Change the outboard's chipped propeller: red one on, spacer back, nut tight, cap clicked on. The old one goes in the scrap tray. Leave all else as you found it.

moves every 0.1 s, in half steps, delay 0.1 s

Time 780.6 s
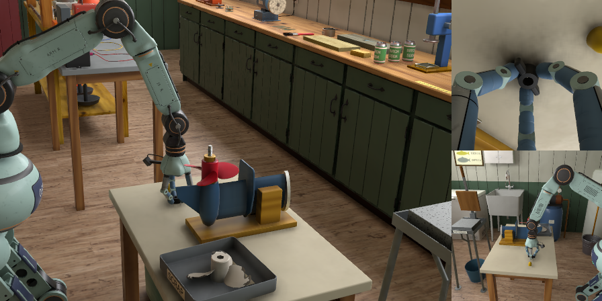C521 R466694644500600500564500577023t500481647i518511647m483509647e426554634

Rt500513495i484491492m512494493
Rt500515494i481489490m514492491
R500498500
R500482500m514492492
R500460500i483489491
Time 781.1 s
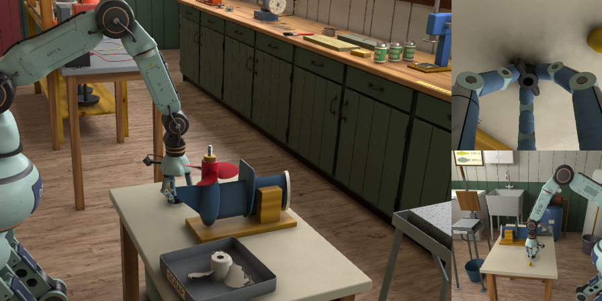C521 R466694644500600500564500577019t500483646i516510647m484508646e426554634

R500434500
R500414500
R500400500t500513494i482488490m516492492
R500396500500498500500t500515493i480487488m518491490
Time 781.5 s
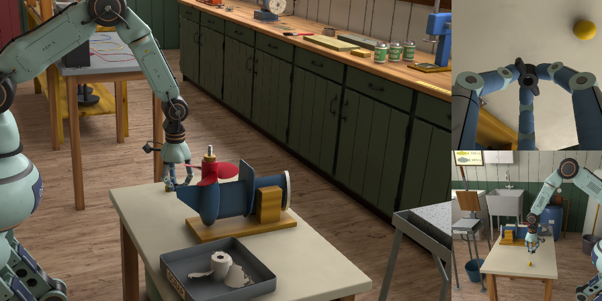C521 R466680644500600500564500577019t500483646i516510647m484508646e420545632

R502394496500492500500t500517491i478486486m520490488
R507394489500486500500m520489487
R516400473498480501500
R525404461498476501500i477485486
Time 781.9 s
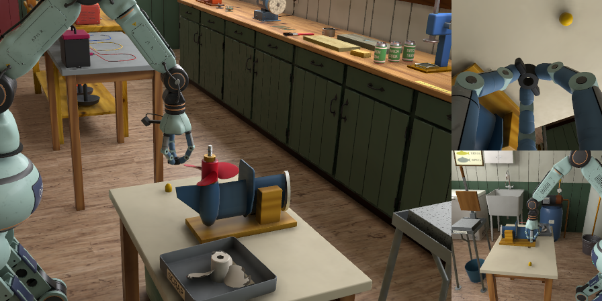C521 R467655642501600500558499581019t500484646i516510647m485509646e406529627

R530408455500474500500
R531414452500472500500
R532418446498472501500
R536422441498472501500
